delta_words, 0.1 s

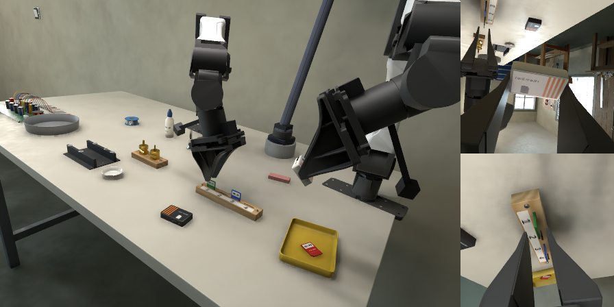R -19 287 575, 30 93 -21, 60 -1 80, 21. L 137 169 392, -78 58 23, -34 -8 -94, 54. Camera 335, 4 37 93, 100 -10 0

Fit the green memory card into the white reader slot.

R right 1 down 4 tipaway 0 L close 10
